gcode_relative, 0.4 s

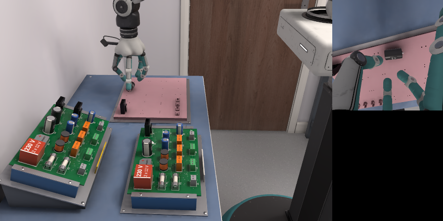R 634 -160 62, 0 0 -100, -93 -37 0, 39, tips 0 -28 147, 113 -37 129, 16 22 146, -16 22 147, -113 -37 129. Base. Camera 455 846 516, 5 -86 -51, -100 -5 -1

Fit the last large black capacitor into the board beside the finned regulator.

G91 G1 X8.4 Y-9.5 Z-13.4 A0.0 B-0.2 C-15.4 S39.8
